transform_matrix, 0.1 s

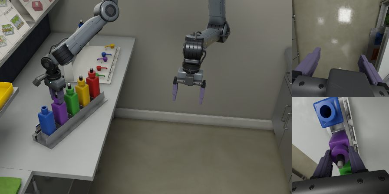R 525 -247 192, 1 0 -100, 1 -100 0, 40. L 343 351 359, 16 7 -98, 42 -91 0, 94. Base. Camera 1325 870 1183, -64 -48 -60, -60 80 1
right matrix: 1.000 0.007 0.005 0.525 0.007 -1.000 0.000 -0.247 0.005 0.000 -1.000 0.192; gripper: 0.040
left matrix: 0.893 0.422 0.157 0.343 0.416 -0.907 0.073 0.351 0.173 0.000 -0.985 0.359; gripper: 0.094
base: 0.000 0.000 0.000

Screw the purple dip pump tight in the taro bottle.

right matrix: 0.952 -0.306 -0.004 0.524 -0.306 -0.952 0.003 -0.246 -0.004 -0.001 -1.000 0.192; gripper: 0.029
left matrix: 0.893 0.422 0.156 0.343 0.416 -0.907 0.073 0.352 0.172 0.000 -0.985 0.359
